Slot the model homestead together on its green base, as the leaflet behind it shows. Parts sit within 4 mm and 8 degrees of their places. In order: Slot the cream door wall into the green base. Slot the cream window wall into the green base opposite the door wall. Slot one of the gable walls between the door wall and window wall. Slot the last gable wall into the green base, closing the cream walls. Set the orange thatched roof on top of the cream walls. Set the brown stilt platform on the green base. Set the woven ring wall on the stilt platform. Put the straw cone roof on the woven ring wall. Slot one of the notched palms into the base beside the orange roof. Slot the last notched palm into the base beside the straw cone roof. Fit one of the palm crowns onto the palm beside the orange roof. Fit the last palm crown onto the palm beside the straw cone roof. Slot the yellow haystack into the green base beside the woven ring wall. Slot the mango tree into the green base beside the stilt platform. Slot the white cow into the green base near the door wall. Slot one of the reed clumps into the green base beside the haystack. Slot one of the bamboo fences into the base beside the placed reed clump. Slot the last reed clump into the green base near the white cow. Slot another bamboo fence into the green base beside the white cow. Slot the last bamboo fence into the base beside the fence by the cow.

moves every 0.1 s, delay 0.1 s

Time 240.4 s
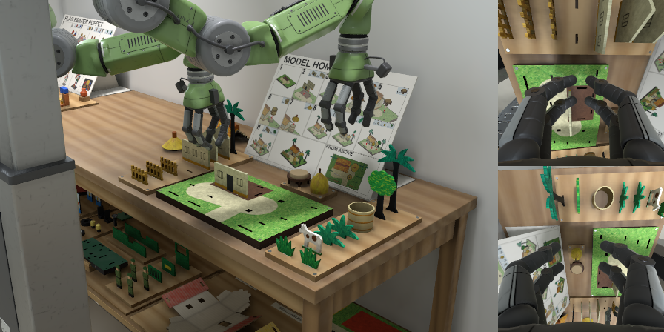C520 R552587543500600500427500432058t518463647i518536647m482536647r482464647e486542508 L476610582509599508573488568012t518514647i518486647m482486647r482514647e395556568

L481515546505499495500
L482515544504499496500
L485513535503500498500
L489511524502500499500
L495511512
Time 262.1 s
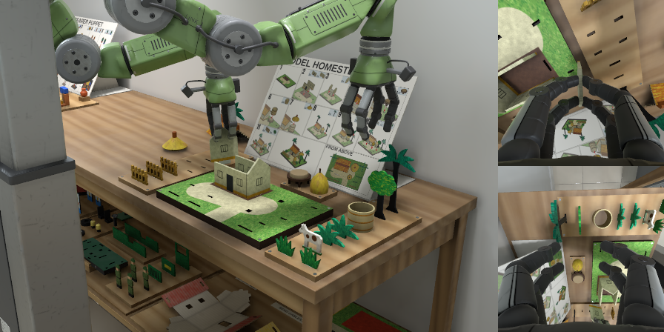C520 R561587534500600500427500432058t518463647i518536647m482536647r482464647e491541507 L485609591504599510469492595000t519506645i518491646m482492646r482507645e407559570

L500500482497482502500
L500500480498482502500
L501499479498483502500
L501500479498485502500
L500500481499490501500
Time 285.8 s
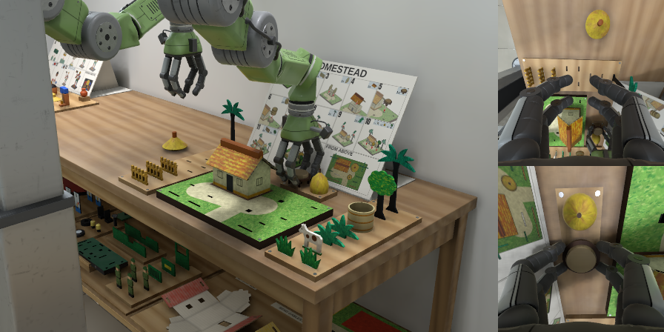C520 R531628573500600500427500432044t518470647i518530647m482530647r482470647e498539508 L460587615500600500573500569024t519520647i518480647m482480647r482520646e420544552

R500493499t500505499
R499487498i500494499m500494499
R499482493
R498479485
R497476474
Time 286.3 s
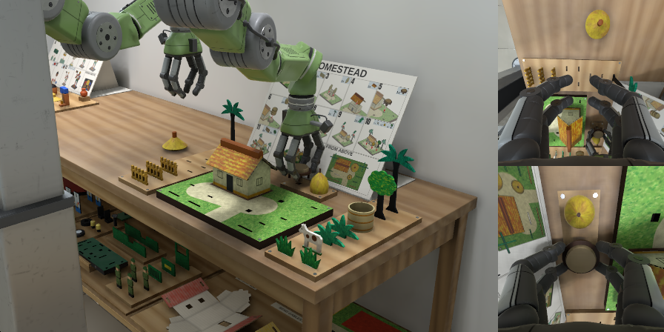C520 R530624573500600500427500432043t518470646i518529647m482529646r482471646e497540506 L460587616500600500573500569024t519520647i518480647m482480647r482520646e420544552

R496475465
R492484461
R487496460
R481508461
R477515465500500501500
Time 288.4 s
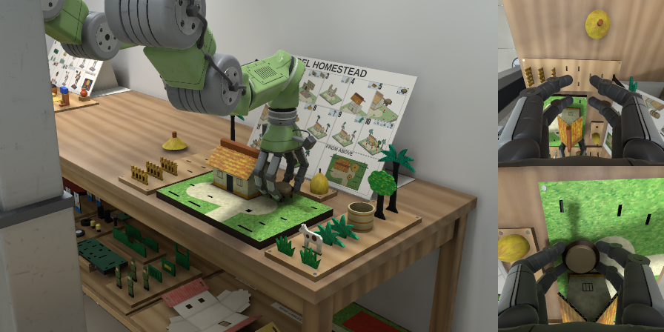C520 R518625544501600499427500432043t518470646i518529647m482529646r482471646e483551476 L460587615500600500573500569024t519520647i518480647m482480647r482520646e420544552

R500504499
R500503499
hold
R499500499
hold
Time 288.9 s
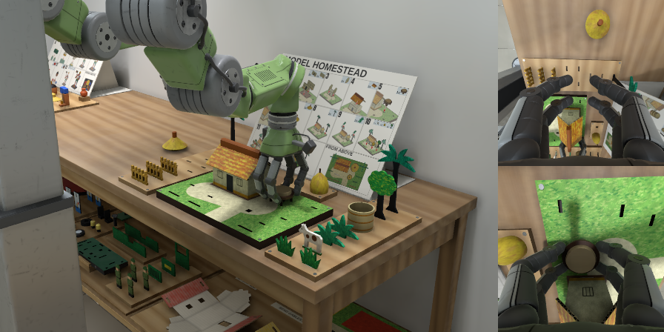C520 R518627544501600499427500432043t519470646i518529647m482529646r482471646e483552476 L460587615500600500573500569024t519520647i518480647m482480647r482520646e420544552

hold
R500500499t500503499i500495499m500495499r500505499
Rt500501500i500498500m500498500r500502500
Rt500499500i500501500m500501500r500499500
Rt500499500i500501500m500501500r500499500
Rt500498500i500502500m500502500r500498500
Rt500497500i500503500m500503500r500498500
Rt500495500i500506500m500506500r500494500
hold
Rt500497500
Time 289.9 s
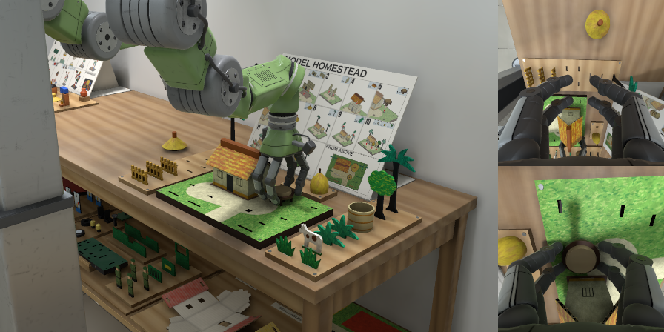C520 R518627544501600499427500432051t519466646i518533647m482533647r482467647e483552476 L460587615500600500573500569024t519520647i518480647m482480647r482520646e420544552

hold
R499498499
R500491499
R501484498
R504484494500502500500
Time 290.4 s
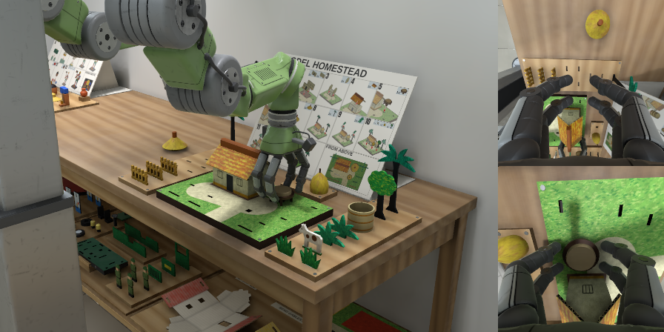C520 R518625544501600500427500432057t519464646i518537647m482537647r482463647e483551476 L460587615500600500573500569024t519520647i518480647m482480647r482520646e420544552

R509488489500505500500
R516488484500510500500
R521488479500515500500
R523490480500518500500
R522494483500519500500
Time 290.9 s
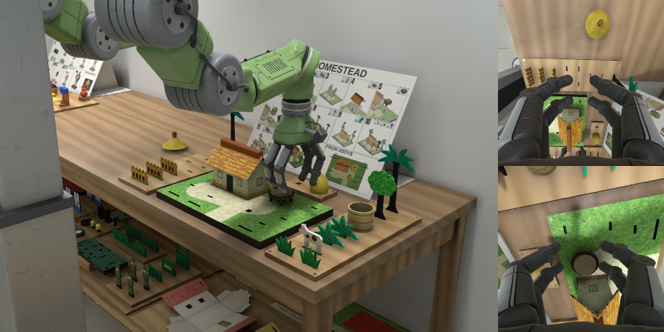C520 R526618536501600500416500446057t519463646i518537647m482537647r482463647e483550473 L460587615500600500573500569024t519520647i518480647m482480647r482520646e420544552

R520496486500519500500
R518497487500519500500
R518498488500520499500
R518499488499520499500
R518499488500519500500
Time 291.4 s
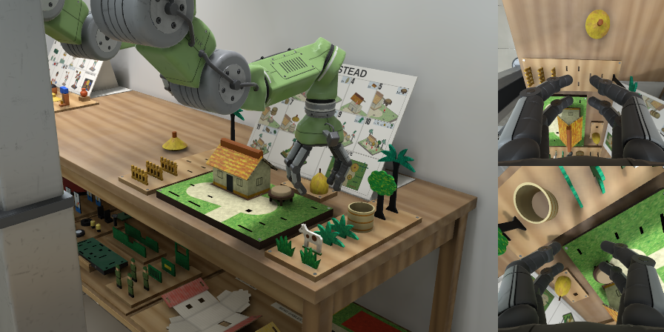C520 R537616530501600500402501479057t519463646i518537647m482537647r482463647e485549471 L460587615500600500573500569024t519520647i518480647m482480647r482520646e420544552

R518500487500519500500
R520500486500519500500
R522500484500519500500
R525500482500518499500
R526500481500516499500
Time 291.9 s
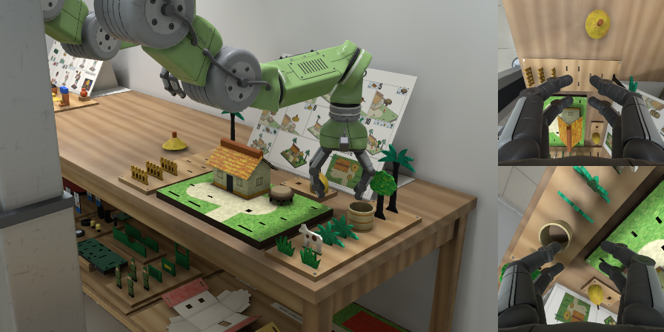C520 R546616523500600500401500511057t519463646i518537647m482537647r482463647e489548472 L460587615500600500573500569024t519520647i518480647m482480647r482520646e420544552

R522499483500511500500
R515499487500506500500
R508499492
hold
hold
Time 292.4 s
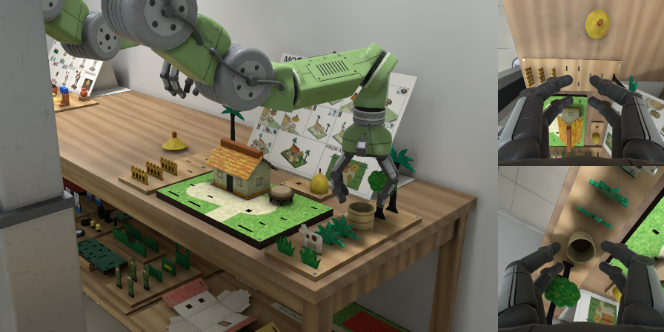C520 R557616516500600500404500529057t519463646i518537647m482537647r482463647e494547472 L460587615500600500573500569024t519520647i518480647m482480647r482520646e420544552

hold
hold
R499505500t500502500i500498500m500498500r500502500
R499511500t500504499i500494499m500494499r500506499
R499515500t500502500i500498500m500498500r500502500
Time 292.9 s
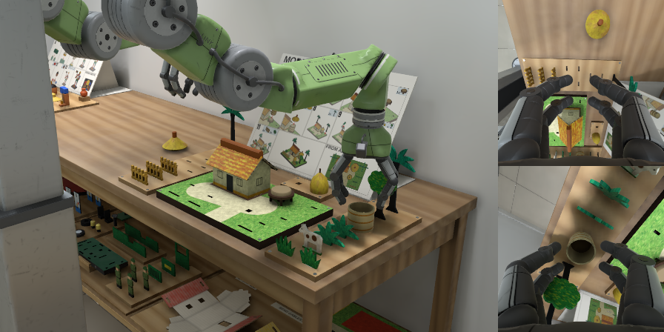C520 R557618516500600500404500529056t519464646i518536647m482536647r482464647e494547472 L460587615500600500573500569024t519520647i518480647m482480647r482520646e420544552

R499516500t500503500i500495500m500495500r500504500
R499514499t500499501i500501501m500501501r500499501
R499510499500500499500i500501500m500501500r500499500
hold
R499501499r500499500
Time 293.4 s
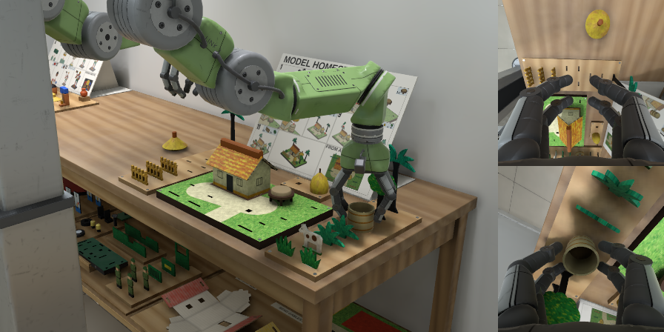C520 R557625516500600500404500529052t519466647i518534647m482533647r482466647e494549472 L460587615500600500573500569024t519520647i518480647m482480647r482520646e420544552

Rm500501500
hold
Rt500503500i500497500m500497500r500503500 L499500500i500501500
Rt500505500i500495500m500495500r500505500 L498506504
Rt500505500r500505500 L496513511
Rt500506500i500495500m500495500r500505500 L492523520
Rt500506500i500495500m500495500r500505500 L490531527
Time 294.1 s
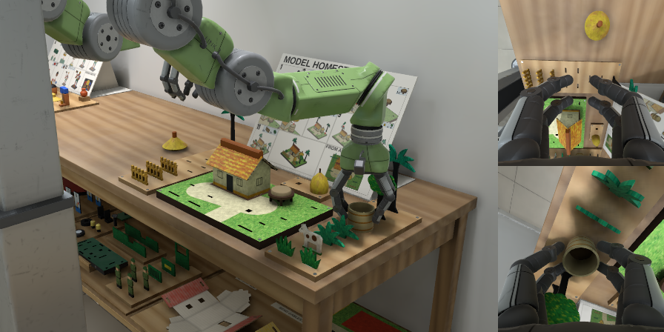C520 R557625516501600500404501529045t519470647i518530647m482531647r482469647e494549472 L459590618500600500573500569023t519520647i518481647m482480647r482520646e420545553

Rt500506500i500495500m500495500r500505500 L489536531
Rt500501500i500495500m500499500r500505500 L489537532
Rt500503499i500497499m500496499r500503499 L488537531
Rt500505498i500495498m500494498r500505498 L489535529
L491527522
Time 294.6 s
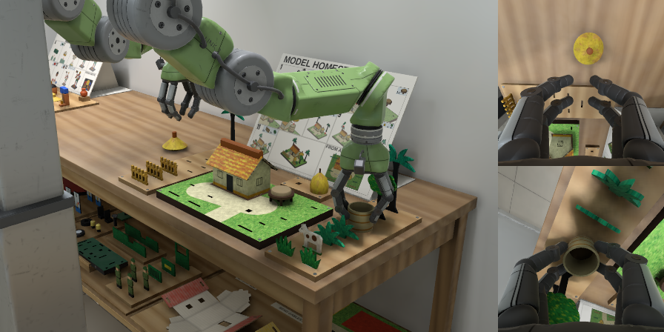C520 R557625516501600500404501529037t519474647i518527647m482528647r482473647e494549472 L454609634500600499573501569023t519520647i518481647m482480647r482520646e422547564

Rt500504499i500495499 L494517514
Rm500495499r500504499 L497508507
R499499499
R498495500
R494491503500499500500
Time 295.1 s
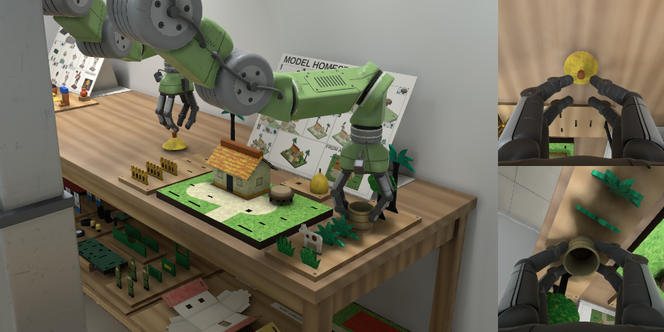C520 R556625516501600500404501529036t519475647i518527646m482527646r482474646e494549472 L452618641500600500573500569023t519520647i518481647m482480647r482520646e422546570

R484489510500495500500
R474488517500489500500
R471488519500485500500
R472489518500483501500
R475490516500482501500
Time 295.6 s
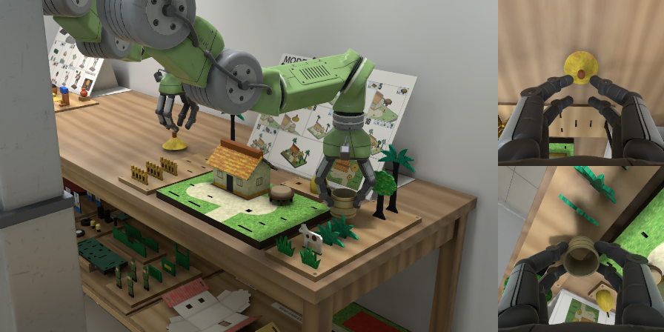C520 R547620523501600500401501515036t519475647i518527646m482527646r482474646e489549471 L452618641500600500573500569023t519520647i518481647m482480647r482520646e422547570

R478491514500482501500
R480492514500483501500
R479492514500482500500
R477493515501482500500e495502502
R476493516501482501500e496502503
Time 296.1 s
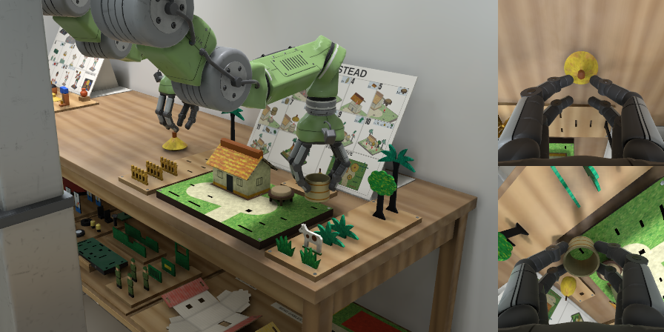C520 R535615531501600499402501482036t519475647i518527646m482527646r482474646e485548472 L452618641500600500573500569023t519520647i518481647m482480647r482520646e422547570

R472495520500483501500e497500506
R470497523500484500500e497499508
R474500520500489500500e497500508
R481501513500495501500e499500506
R490503506e500501504 Le501499501
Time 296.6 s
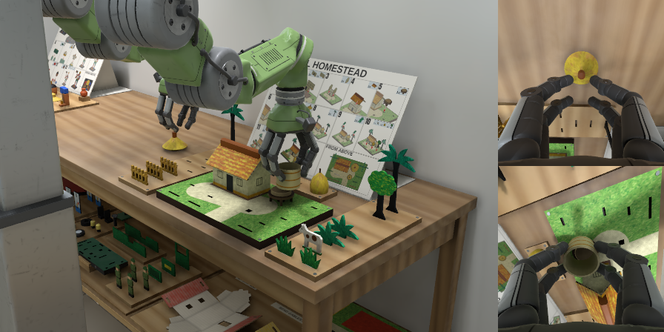C520 R521613542501600500411501454036t519475647i518527646m482527646r482474646e483548475 L451618641500600500573500569023t519520647i518481647m482480647r482520646e422547570

R497503501
R500502499501500500500
hold
hold
hold
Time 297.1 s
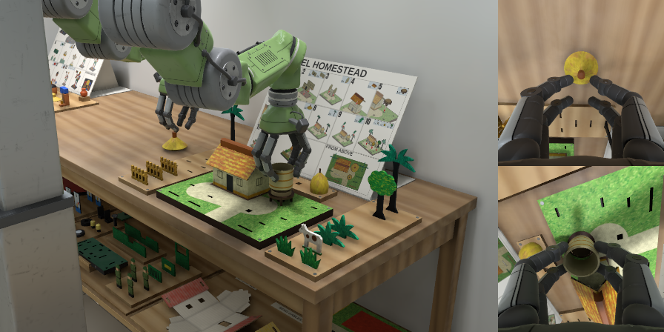C520 R518614544500600500412500453036t519475647i518527646m482527646r482474646e482549475 L451618641500600500573500569023t519520647i518481647m482480647r482520646e422547570

R500502499
R500503499499499500500
R500503498
R500503498
R499503498
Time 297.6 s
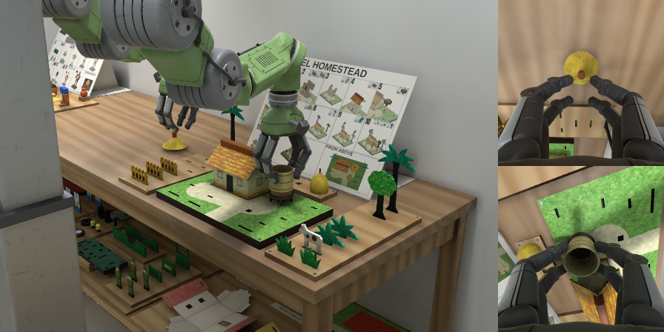C520 R518616544500600499412500452036t519475647i518527646m482527646r482474646e483549476 L451618641500600500573500569023t519520647i518481647m482480647r482520646e422547570

R499503499
R500503499
R500502499
R500502499
R500503499
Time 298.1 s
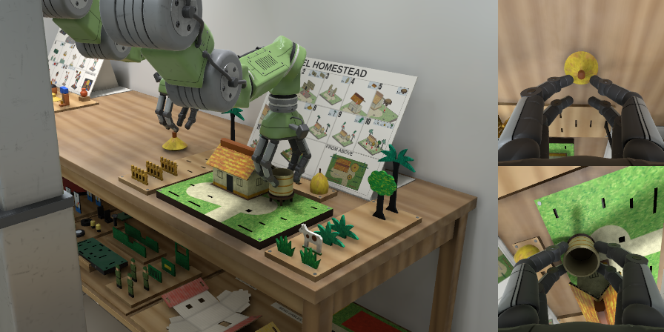C520 R518618544500600499412500452036t519475647i518527646m482527646r482474646e483550476 L451618641500600500573500569023t519520647i518481647m482480647r482520646e422547570

R500502499
hold
hold
Rt500502500i500497500m500497500r500502500 L500506499500501500500
Rt500501500i500499500m500499500r500501500 L500514499
Rt500499500i500501500m500501500r500499500 L500515498
